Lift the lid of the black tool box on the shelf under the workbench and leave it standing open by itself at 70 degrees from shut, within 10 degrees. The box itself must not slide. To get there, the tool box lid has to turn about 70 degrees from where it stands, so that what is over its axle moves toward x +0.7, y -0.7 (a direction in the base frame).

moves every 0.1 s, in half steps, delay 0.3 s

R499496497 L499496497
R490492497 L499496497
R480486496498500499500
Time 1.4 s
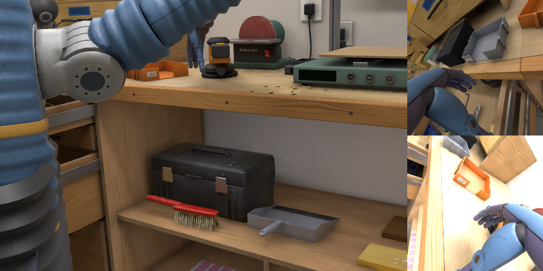C515 R493546626500600500478500598116t515473639i523611642m506611642r489611637e557464499 L380552658500600500521500402116t515527639i523389642m506389642r490388637e270523592

R456478494494498499500
R429470488491496500500
R404470483490496501500e493494558
R387472481488494505500e486488570
R377482478485492510500e486490579
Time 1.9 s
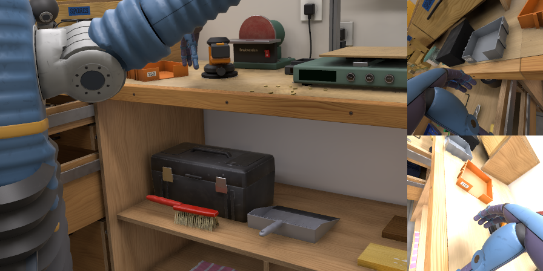C515 R484543625500600496477504597116t515473639i523611642m506611642r489611637e556463504 L381552658500600500521500402116t515527639i523389642m506389642r490388637e270523592

R375494474484488512500e485494585
R376508472482484515500e483498589
R379520472483482518500e478502593
R380530473482480520500e479510596
R386536471484476521500e478516598
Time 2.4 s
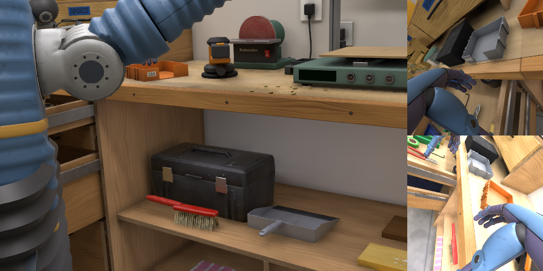C515 R453540619494598482468515593116t515473639i523611642m506611642r489612637e551459523 L381552658500600500521500402116t515527639i523389642m506389642r490388637e271523593

R392542472485474524500e479524596
R398540473486474525500e473518590
R404540472488474525500e471524589
R407538474492476527500
R409536475492476530500
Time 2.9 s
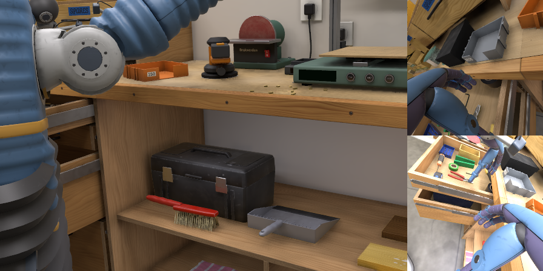C515 R423550611483592465445520581116t515473639i523611642m506611642r489612637e544460547 L381552658500600500521500402116t515527639i523389642m506389642r490388637e271523593

R413532475494476531500
R414524478498478533500e482564577
R413514479503478536500e479558571
R412496481513474539500e485568565
R425476483522472539500e501588551
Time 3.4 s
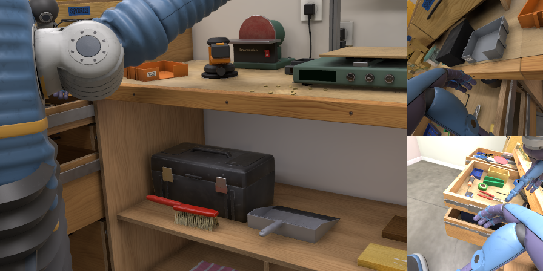C515 R398559604470584455424508565116t515473639i523611642m506611642r489612637e538471568 L381553658500600500521500402116t515527639i523389642m506389642r490388637e271523593

R459458487531470535500
R503448490538468526500
R547446489541466513500
R577450485539464503500
R597458483538464498500e564552426
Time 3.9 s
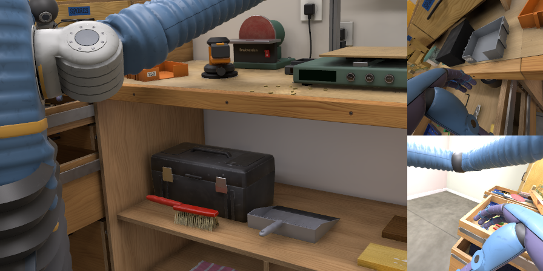C515 R384553601458583463412473539116t515473639i523611642m506611642r489612637e541490576 L381552658500600500521500402116t515527639i523389642m506389642r490388637e271523593

R609466480534464496500
R618472481532468495500
R624478479530472496500
R626482478529474498500
R626488474525478500500
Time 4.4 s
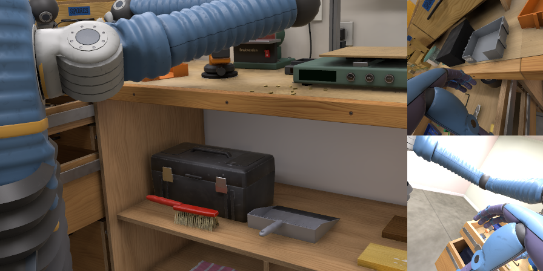C515 R411544597467593481406466499116t515473639i523611642m506611642r489612637e558506555 L380552658500600500521500402116t515527639i523389642m506389642r490388637e270523593

R627494472524482502500
R627500469525486505500
R625508464523492508500e517624370
R622516460521496512500e503628362
R615524456521500512500e489630363
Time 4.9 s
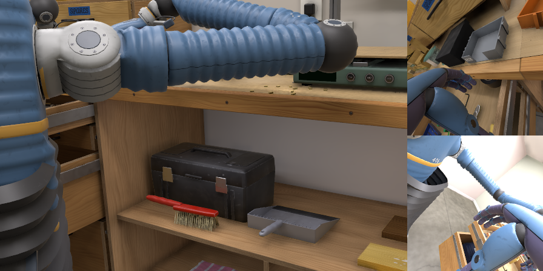C515 R441542592468595497408468476116t515473639i523611642m506611642r489612637e568526532 L381552658500600500521500402116t515527639i523389642m506389642r490388637e270523593

R608530454523504513500e473628362
R601542450521508512500e459626363
R593544448520510513500e445620364
R585554446520514513500e429618365
R578562445521518512500e415612368
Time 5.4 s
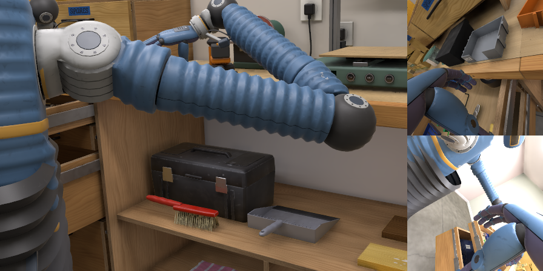C515 R472548583457589517412464468116t515473639i523611642m506611642r489612637e567561495 L381553658500600500521500402116t515527639i523389642m506389642r490388637e270523592

R573572447523520508500e401606372
R567584450524524506500e388598376
R560594458524526502500e387572374
R551606469523530495500e386560389
R543610487524530486500e390558418
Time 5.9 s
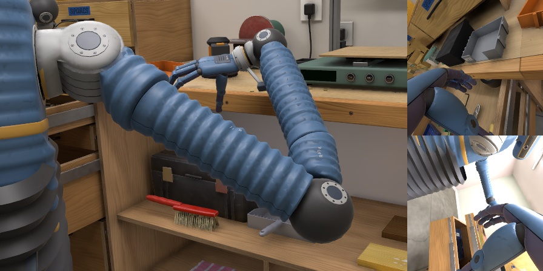C515 R495567569453576544412460475116t515473639i523611642m506611642r489612637e540597453 L381552658500600500521500402116t515527639i523389642m506389642r490388637e270523592

R536614509521528479500e402556450
R529612530517526473500e423548474
R523606545514522467500
R515598556512518461500
R507588566513512457500
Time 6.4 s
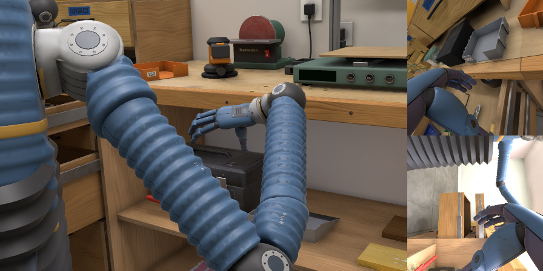C515 R507593569474569567404473490116t515473639i523611642m506611642r489612637e516610434 L380552658500600500521500402116t515527639i523389642m506389642r490388637e271523593

R499582572512508454500
R491572578512504454500
R482564579510500453500
R472554580510496453500
R464546578510494453500e510524556
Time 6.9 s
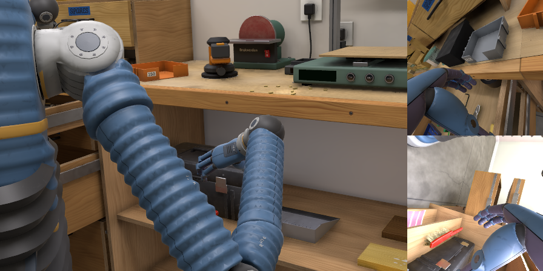C515 R512621588510563577401514501116t515473639i523611642m506611642r489612637e506621438 L381552658500600500521500402116t515527639i523389642m506389642r490388637e271523593

R457536577510492453500e507526561
R452530574508490452500e507526566
R448524569506490453500e506526567
R446518564505492455500e502528572
R445510559505496455500e496530573
